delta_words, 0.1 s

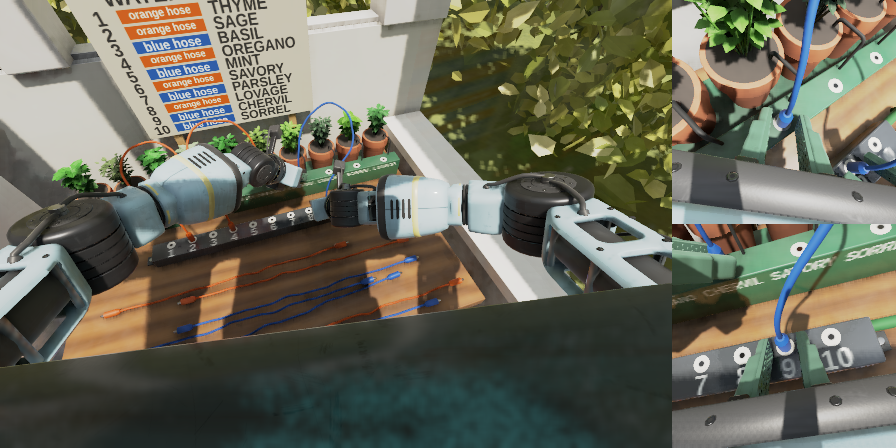R -23 571 496, -22 71 67, 95 0 31, 27. L -105 540 572, 32 72 62, 89 0 -46, 26. Base. Camera 620, 0 80 60, 100 0 0

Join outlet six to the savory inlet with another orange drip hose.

R right 4 up 11 near 11 L left 5 up 10 near 11
